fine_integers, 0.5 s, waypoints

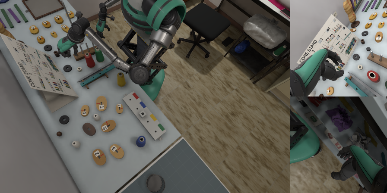R 114 -367 624, -34 -8 -94, 91 25 -35, 60, tips 15 9 124, 21 84 125, 4 85 125, -12 85 122, -28 86 109. L 491 -19 977, 0 1 -100, -86 51 0, 22, tips 15 -28 125, 24 -66 126, 6 -65 125, -10 -40 66, -21 -39 60. Base. Camera 566 634 1698, -30 -28 -91, -79 61 7
11427,-36743,62431,-17595,-22948,4022,6018,1510,928,12447,2097,8435,12549,409,8455,12538,-1239,8500,12168,-2793,8645,10906,49135,-1862,97658,-15529,27225,79,2228,1522,-2806,12455,2383,-6584,12551,597,-6485,12538,-1025,-4022,6612,-2131,-3874,5953,0,0,0

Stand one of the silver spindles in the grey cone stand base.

11426,-36743,62430,-17596,-22949,4016,6010,1519,976,12452,2095,8494,12548,403,8462,12533,-1244,8449,12167,-2794,8649,10904,44809,-16497,90005,-10345,29534,-85,2231,1531,-2788,12458,2378,-6544,12468,595,-6502,12545,-1035,-4031,6598,-2101,-3873,5951,7,-9,-1
